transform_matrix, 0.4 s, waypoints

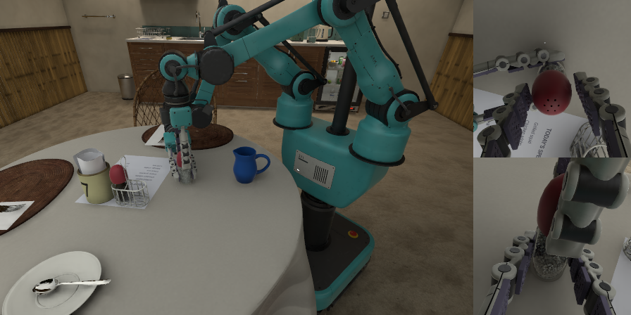R 584 -140 783, 32 87 -37, 94 -34 0, 37. L 584 -138 839, 0 0 -100, 28 96 0, 51. Camera 870 442 1199, -56 -66 -49, -77 64 1
right matrix: 0.125 0.940 0.318 0.584 0.352 -0.342 0.872 -0.140 0.928 0.003 -0.373 0.783; gripper: 0.037
left matrix: -0.959 0.284 -0.002 0.584 0.284 0.959 -0.003 -0.138 0.001 -0.003 -1.000 0.839; gripper: 0.051

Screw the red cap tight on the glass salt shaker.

right matrix: 0.125 0.940 0.318 0.584 0.353 -0.342 0.871 -0.140 0.927 0.004 -0.374 0.782; gripper: 0.027
left matrix: -0.848 -0.530 -0.001 0.585 -0.530 0.848 -0.002 -0.137 0.002 -0.001 -1.000 0.835
